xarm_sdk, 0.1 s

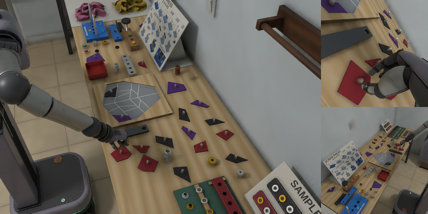R 392 -386 40, 0 0 -100, 98 20 0, 9, tips 13 24 105, 13 55 105, 6 37 62, -8 34 55. Base. Camera 293 -1204 1002, 23 69 -68, 95 -32 -1
arm.set_servo_cartesian([391.9, -386.4, 40.4, -179.9, -0.1, 101.8])
arm.set_gripper_position(96)
arm.move_thumb(12.7, 23.9, 104.7)
arm.move_index(12.7, 54.5, 105.5)
arm.move_middle(5.6, 36.8, 62.3)
arm.move_ring(-8.5, 33.8, 55.3)
base.move(0.0, 0.0, 0.0)

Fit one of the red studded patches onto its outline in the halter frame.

arm.set_servo_cartesian([392.1, -386.7, 35.3, -180.0, -0.2, 101.8])
arm.set_gripper_position(94)
arm.move_thumb(12.7, 23.5, 104.7)
arm.move_index(12.5, 54.4, 105.4)
arm.move_middle(5.5, 36.1, 61.7)
arm.move_ring(-8.5, 33.8, 55.4)
